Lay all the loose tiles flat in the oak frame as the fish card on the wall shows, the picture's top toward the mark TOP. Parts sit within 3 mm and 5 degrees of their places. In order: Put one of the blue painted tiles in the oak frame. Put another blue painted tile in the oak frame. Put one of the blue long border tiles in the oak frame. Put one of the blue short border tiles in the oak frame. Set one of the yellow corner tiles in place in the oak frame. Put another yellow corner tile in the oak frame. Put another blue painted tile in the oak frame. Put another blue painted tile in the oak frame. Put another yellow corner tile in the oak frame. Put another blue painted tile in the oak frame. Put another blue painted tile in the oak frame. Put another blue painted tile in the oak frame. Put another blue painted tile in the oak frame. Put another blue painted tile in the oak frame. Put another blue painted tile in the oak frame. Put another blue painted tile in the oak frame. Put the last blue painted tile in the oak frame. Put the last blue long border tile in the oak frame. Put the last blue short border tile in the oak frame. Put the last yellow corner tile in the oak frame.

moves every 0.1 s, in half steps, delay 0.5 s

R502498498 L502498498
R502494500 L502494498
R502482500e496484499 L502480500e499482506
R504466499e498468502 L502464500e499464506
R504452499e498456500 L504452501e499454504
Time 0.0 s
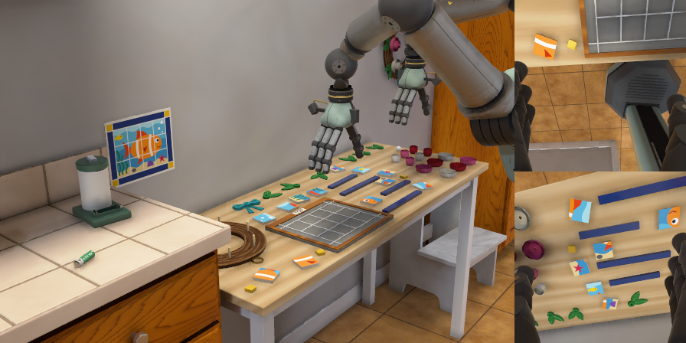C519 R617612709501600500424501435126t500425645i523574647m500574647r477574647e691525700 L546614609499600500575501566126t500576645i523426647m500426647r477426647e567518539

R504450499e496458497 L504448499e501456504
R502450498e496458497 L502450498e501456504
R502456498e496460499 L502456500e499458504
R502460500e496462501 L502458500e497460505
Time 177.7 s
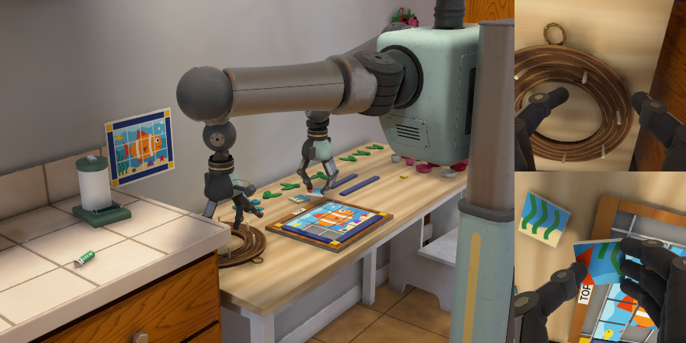C519 R540657674499600501588501453030t500478645i523527646m500527646r477527646e602553703 L474649583500600501433501426060t500539645i523399631m500462647r477398629e475553514

R491498414498598500500e447488452 Le499500504
R493500415498596500500e451496451
R494504419498590500500e454508456
R495510436500574500500e462514459
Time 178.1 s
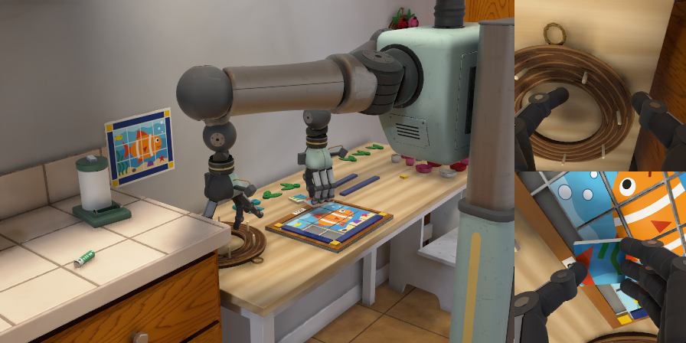C519 R538657658500600500542500409030t500478645i523527646m500527646r477527646e592557697 L474649583500600501433501426060t500539645i523399631m500462647r477398629e475552514

R496520452500556500500e469512465
R499524473500532500500e480510477
R500516490500514502500e492508490 Le499496506
R502508498e496504497
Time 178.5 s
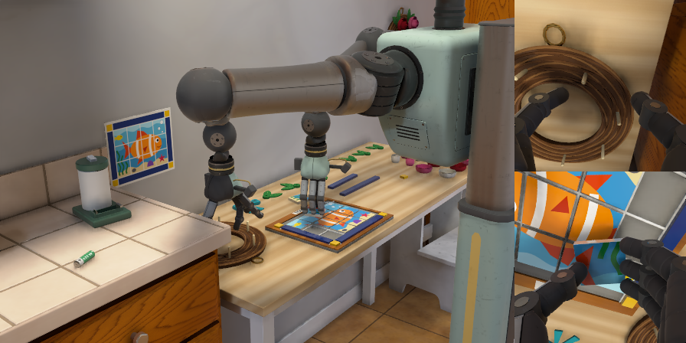C519 R535657637500600501465501406030t500478645i523527646m500527646r477527646e581555687 L474649583500600501433501426060t500539645i523399631m500462647r477398629e475553514

hold
hold
hold
hold
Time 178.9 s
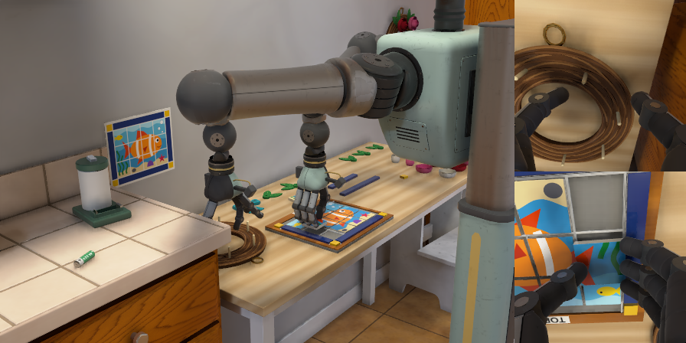C519 R534662628501600501435501424030t500478645i523527646m500527646r477527646e574557680 L474649583500600501433501426060t500539645i523399631m500462647r477398629e475554514

hold
hold
hold
hold
R504504501
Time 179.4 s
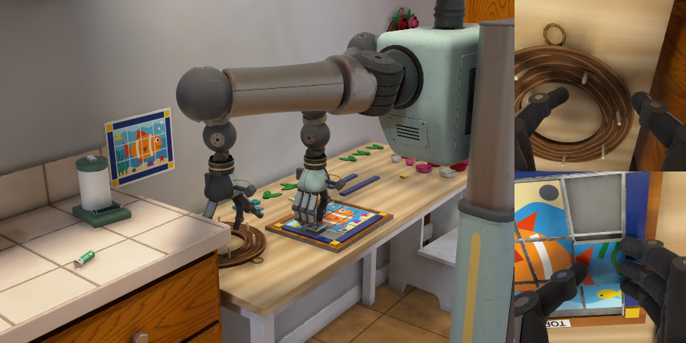C519 R534662628500600501434501425030t500478645i523527646m500527646r477527646e574558679 L474649583500600501433501426060t500539645i523399631m500462647r477398629e475553514

R504508501
R504512501500502500500
R502514498
R502512498
R502510498
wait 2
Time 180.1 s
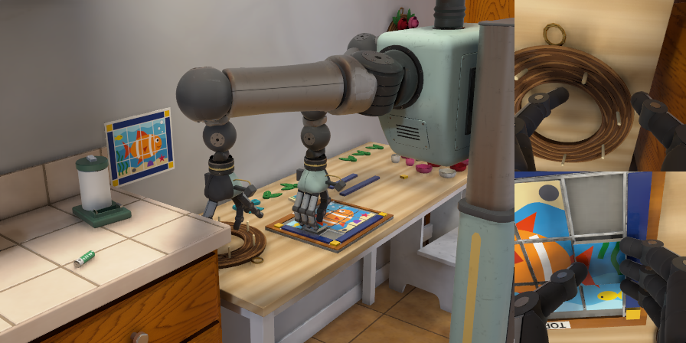C519 R534663628500600501434500425030t500478645i523527646m500527646r477527646e574558679 L474649583500600501433501426060t500539645i523399631m500462647r477398629e475553514

hold
Rt500510496
R502500500t500503499i500497500m500497500r500497500
Rt500496500i500500501m500499500r500500501
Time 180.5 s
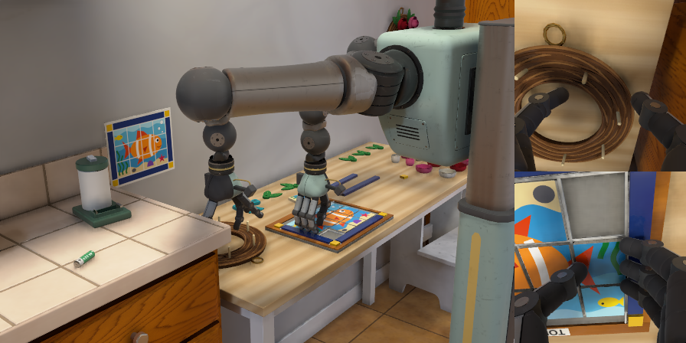C519 R534666628500600501434501425030t500478645i523526646m500526646r477527646e574560679 L474649583500600501433501426060t500539645i523399631m500462647r477398629e475553514

R502496500t500493500i500501500m500501500r500501500
R504486501t500492500r500502500
R504474501r500501500
R503460507t500497500i500501500
R501448516500502500500
R497444542500506500500e520446523
R496448569500508500500e529434528
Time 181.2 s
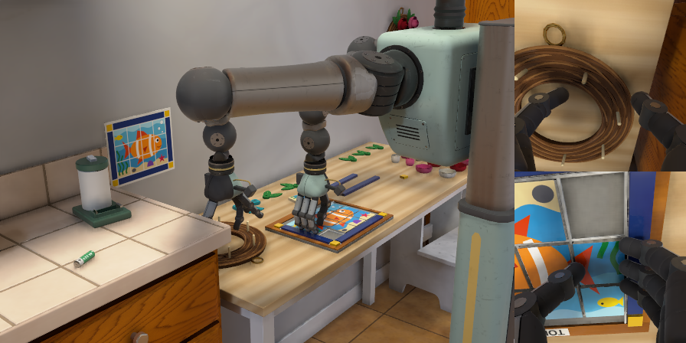C519 R534665628500600500434501425034t500475645i523526647m500526647r477527646e574560679 L474649583500600501433501426060t500539645i523399631m500462647r477398629e475553514

R495464595500512500500e541454539
R493482611498514500500e548480545
R491492623498516500500e548488543
R491496621500516500500e542494535
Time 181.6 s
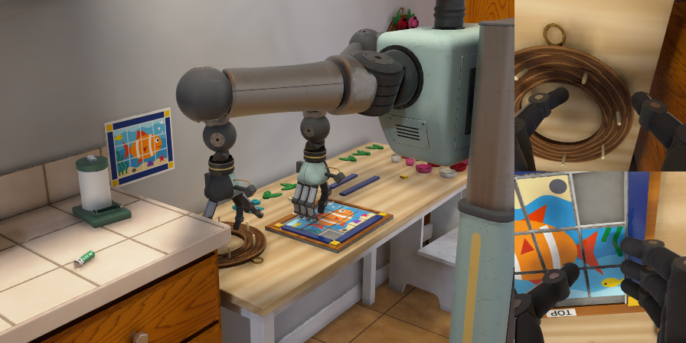C519 R534657631500600500433500426039t500470645i523527646m500527647r477527646e576555681 L474649583500600501433501426060t500539645i523399631m500462647r477398629e475553514

R491496623502516500500
R491498621502516500500
R494498609500514502500
R495498595500512502500
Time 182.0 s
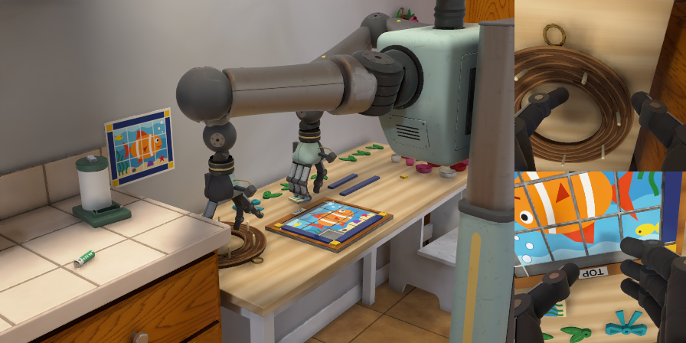C519 R532650649500600500427500432039t500470645i523527646m500527647r477527646e584545690 L474649583500600501433501426060t500539645i523399631m500462647r477398629e475553514

R496498567500510500500
R498498538502506500500
R501498516
hold
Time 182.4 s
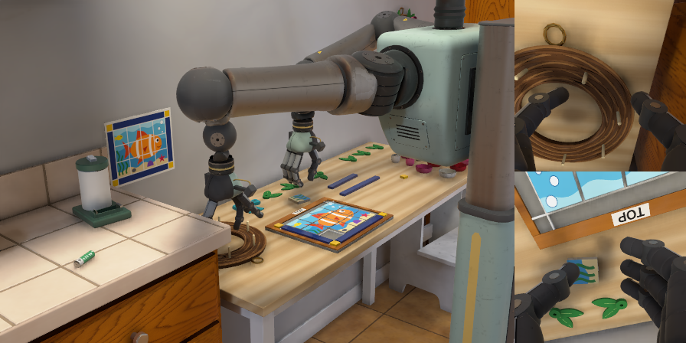C519 R530650678500600500419500442039t500470645i523527646m500527647r477527646e593545696 L474649583500600501433501426060t500539645i523399631m500462647r477398629e475553514

hold
hold
R502516500
R502534500500498500500
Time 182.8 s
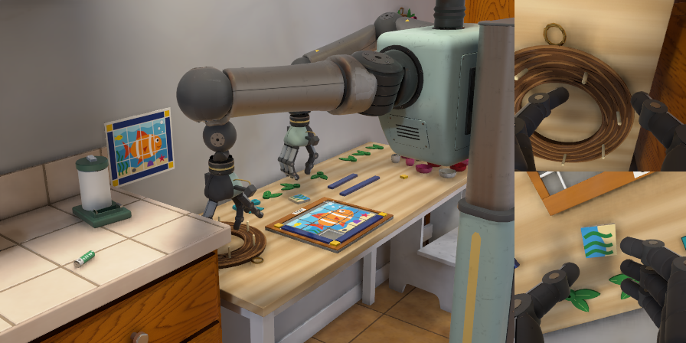C519 R529650691500600499415500447039t500470645i523527646m500527647r477527646e595546698 L474649583500600501433501426060t500539645i523399631m500462647r477398629e475553514

R500550500500496500500
R498554500
R500556498500496500500
R502550500
R502538500
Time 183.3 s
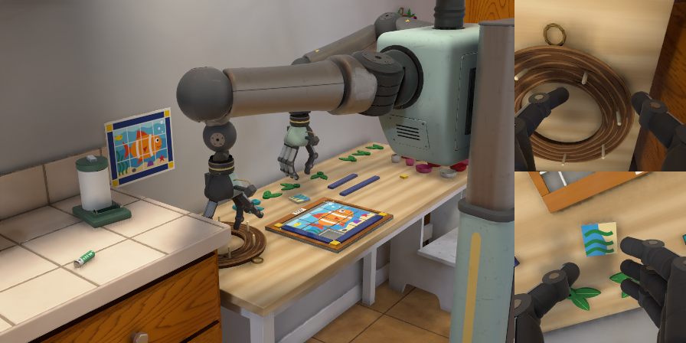C519 R529650691500600500415500447039t500470645i523527646m500527647r477527646e595546698 L474649583500600501433501426060t500539645i523399631m500462647r477398629e475553514

R502524500
R502510498
hold
Rt500501500
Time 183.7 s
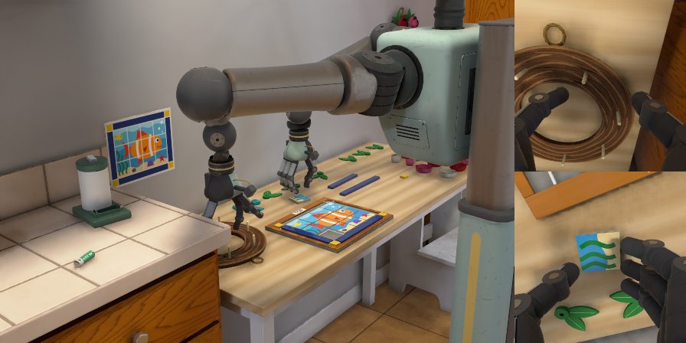C519 R528663691501600500417500445039t500470645i523527646m500527647r477527646e593554697 L474649583500600501433501426060t500539645i523399631m500462647r477398629e475553514

hold
Ri500499500m500499500r500499500
Rt500505500i500496500m500496500r500496500
hold
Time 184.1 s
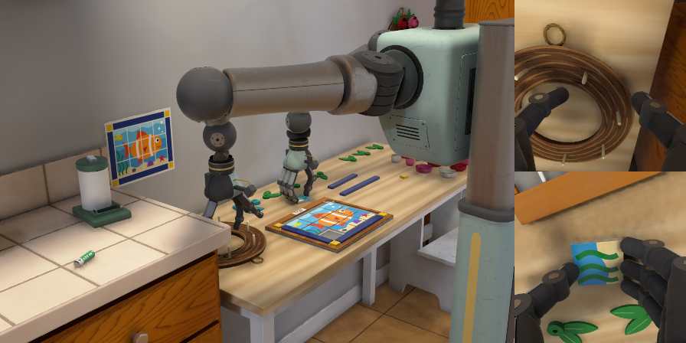C519 R528669692500600500417500444039t500470645i523527646m500527646r477527646e592558697 L474649583500600501433501426060t500539645i523399631m500462647r477398629e475553514

Ri500496500m500496500r500496500
Rt500505500i500495500m500495500r500495500
Rt500505500i500495500r500495500
Rt500505500i500495500m500495500r500495500
R506504501500500500500t500505500i500495500m500501500r500501500
Rt500503499i500498499m500498499r500498499
Rt500508498i500496499m500496499r500496499
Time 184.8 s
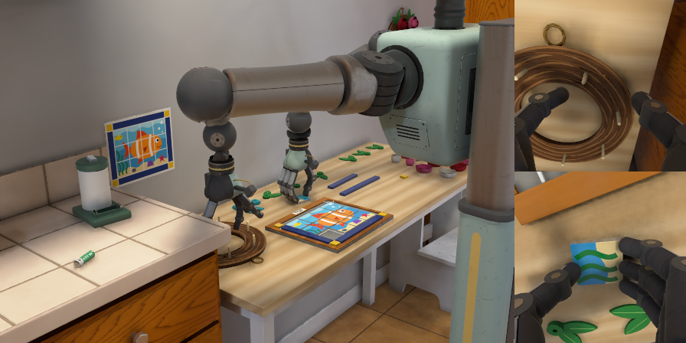C519 R528668692500600500417500444035t500473645i523526647m500525646r477525647e592558697 L474649583500600501433501426060t500539645i523399631m500462647r477398629e475553514

Rt500512496i500493498m500493498r500493498
Rt500513495i500492498m500492498r500492498
hold
hold
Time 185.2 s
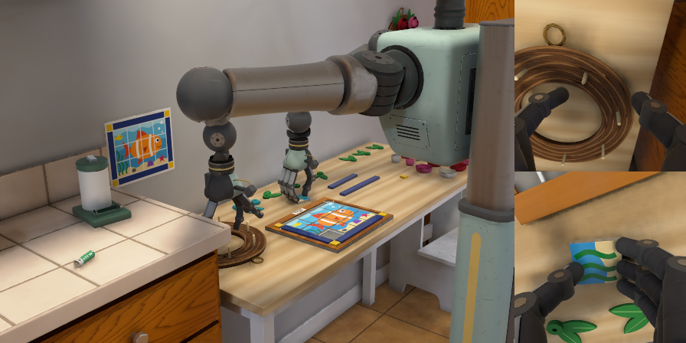C519 R528668691500600500417500444030t500475645i523523647m500523647r477523647e592558697 L474649583500600501433501426060t500539645i523399631m500462647r477398629e475553514

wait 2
R504494499
R504480499
R504462491500494500500
R508452479500486500500
R513454456500470500500
R519464430500450500500
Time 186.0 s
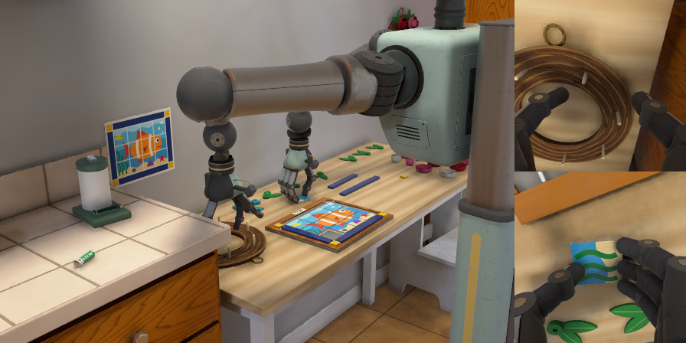C519 R528668692500600500417500444030t500476645i523524647m500524647r477524647e592558697 L474649583500600501433501426060t500539645i523399631m500462647r477398629e475553514

R524480403500430500500e483468484
R528492383500416500500e472472476
R530498374500410500500e464478468
R533500372500410500500e459482463
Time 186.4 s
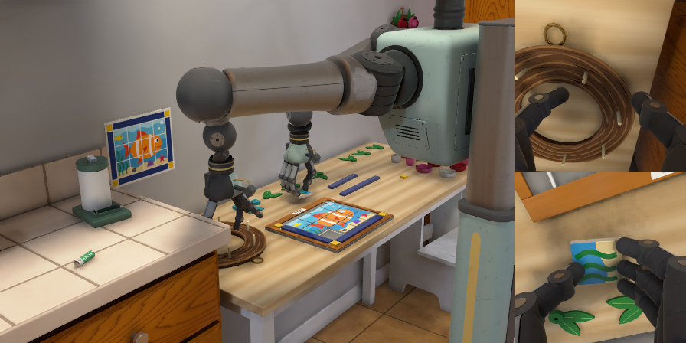C519 R529663690500600500419500441030t500476645i523524647m500524647r477524647e594553698 L474649583500600501433501426060t500539645i523399631m500462647r477398629e475553514

R532500374500410500500e454482456
R533500372500408500500
R532500376500412498500
R529502381500416500500
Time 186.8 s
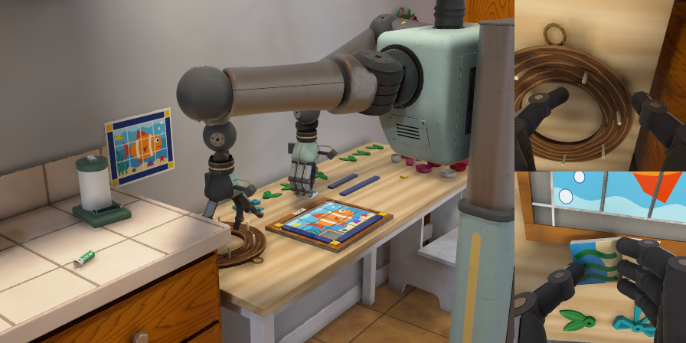C519 R533657670500600500458500409030t500476645i523524647m500524647r477524647e591546696 L474649583500600501433501426060t500539645i523399631m500462647r477398629e475553514

R524514403500430500500
R519522430498450500500
R512522460498470500500
R505518485500488500500
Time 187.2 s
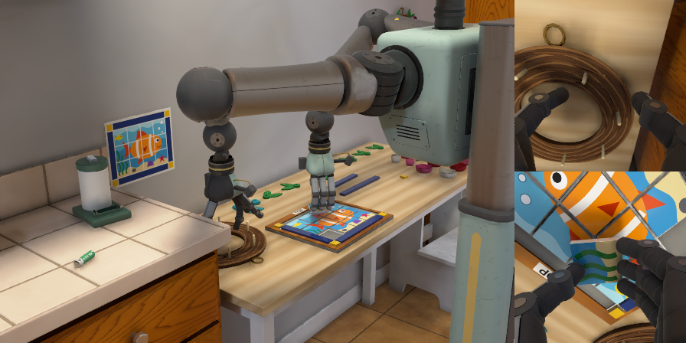C519 R540657642500600500525500403030t500476645i523524647m500524647r477524647e581542686 L474649583500600501433501426060t500539645i523399631m500462647r477398629e475553514

R503510496e496518499
hold
R502498500
hold
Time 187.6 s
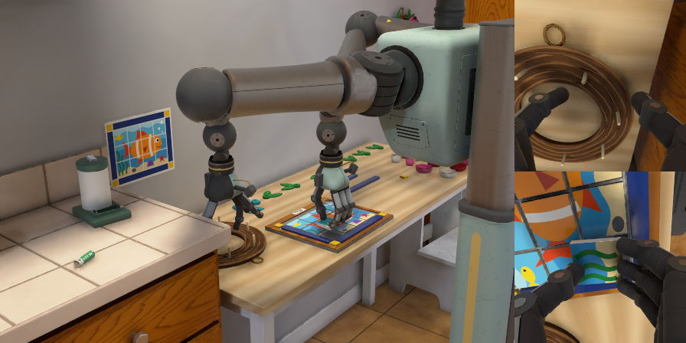C519 R544660621500600500571500429030t500476645i523524647m500524647r477524647e571543673 L474649583500600501433501426060t500539645i523399631m500462647r477398629e475553514

hold
R502502500
R500506500500498500500e502520509
R500512498e501530506
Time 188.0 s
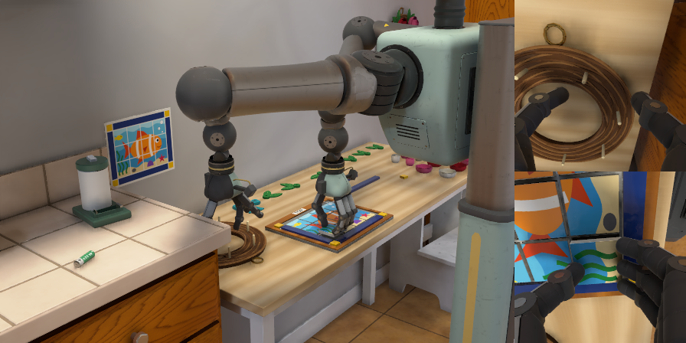C519 R545662619501600500575500433030t500476645i523524647m500524647r477524647e570546672 L474649583500600501433501426060t500539645i523399631m500462647r477398629e475552514

R502514498e501526506
R502512500e500520502
R502508500
R502504500
hold
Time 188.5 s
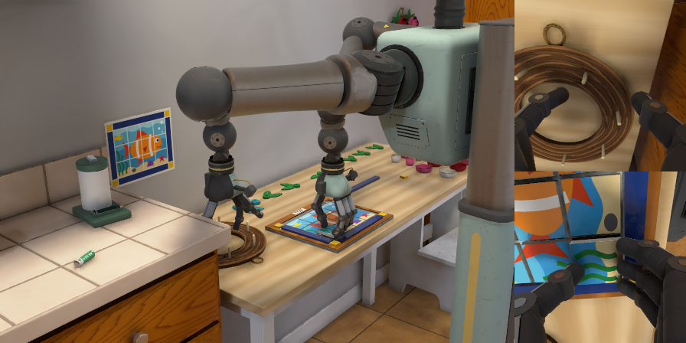C519 R544663619500600500575500434030t500476645i523524647m500524647r477524647e570548673 L474649583500600501433501426060t500539645i523399631m500462647r477398629e475553514

hold
Rt500512496i500494498m500494498r500493498
Rt500505498i500498499m500498499r500498499
R504500501t500498500i500502500m500502500r500502500
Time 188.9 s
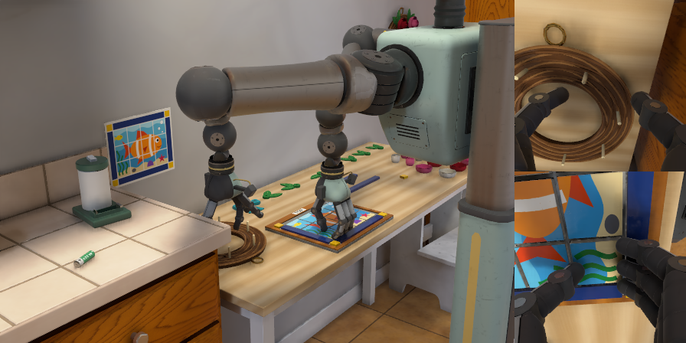C519 R544666619501600500575499434030t500476645i523524647m500524647r477524647e570552674 L474649583500600501433501426060t500539645i523399631m500462647r477398629e475552514

R504498501t500496500i500504500m500504500r500504500
R502488500t500495500i500504500m500504500r500504500
R504474501t500494500i500504500
R507458506t500497500i500502500
R511448517t500499500
R519446539
R531450568
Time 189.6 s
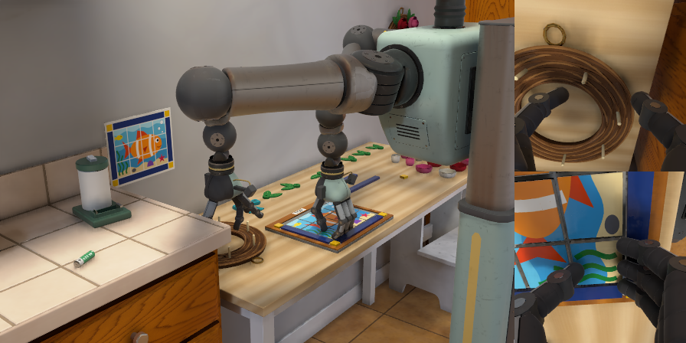C519 R545666619501600500575499434032t500475645i523524647m500525646r477525646e570552674 L474649583500600501433501426060t500539645i523399631m500462647r477398629e475552514

R542466593
R550482611500502500500e586470577
R553492617e595478575
R551496617e602484570
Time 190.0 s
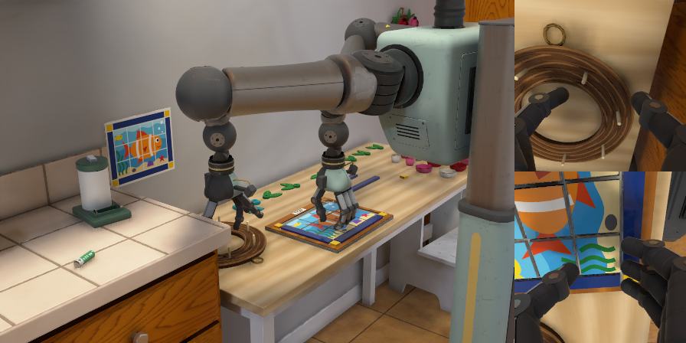C519 R545658620500600500575500434040t500470645i523528647m500528646r477528646e573546676 L474649583500600501433501426060t500539645i523399631m500462647r477398629e475552514

R553498619500500500500e606488561
R553498619e606490551
R553498617e606492542
R553500619502502500500e603494534
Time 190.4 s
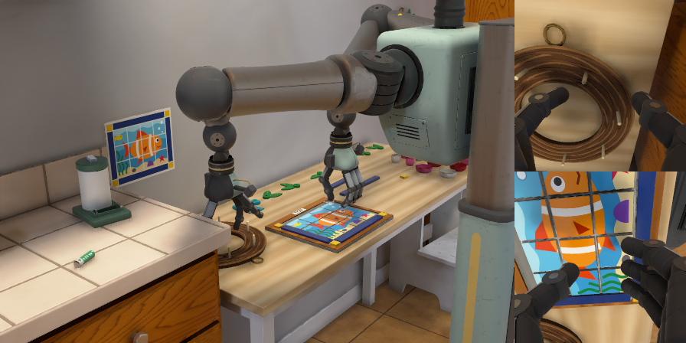C519 R553650639500600500575500433040t500470645i523528647m500528646r477528646e588539691 L474649583500600501433501426060t500539645i523399631m500462647r477398629e475553514

R553500619e608514531
R553498619e611528527
R555498620e604538520
R553498617e586522508
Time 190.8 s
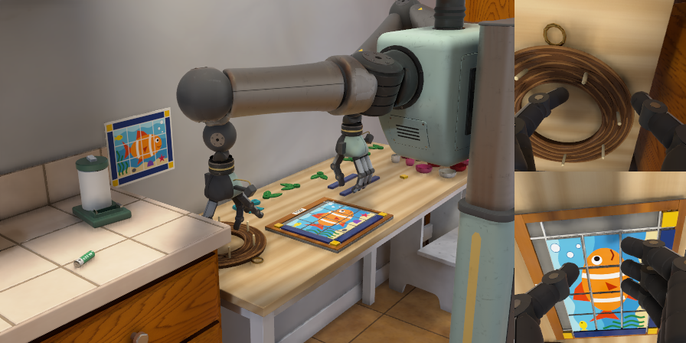C519 R565650665500600499574500433040t500470645i523528647m500528646r477528646e611536705 L474649583500600501433501426060t500539645i523399631m500462647r477398629e475553514

R553500617502502500500e573524503
R551498617e561526501
R549498608e541516498
R541500588e525504497
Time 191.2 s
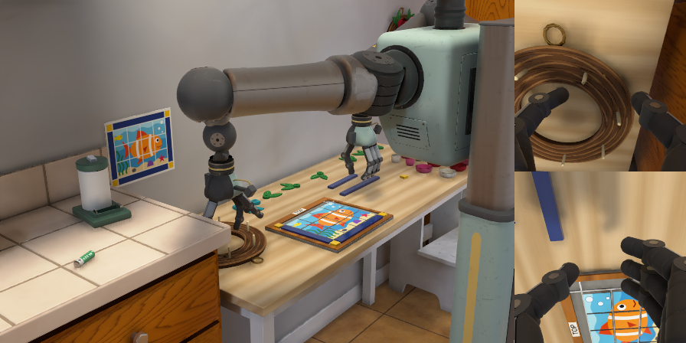C519 R574650687500600500574500433040t500470645i523528647m500528646r477528646e635538711 L474649583500600501433501426060t500539645i523399631m500462647r477398629e475553514

R528496563
R519498539
R508498518
hold
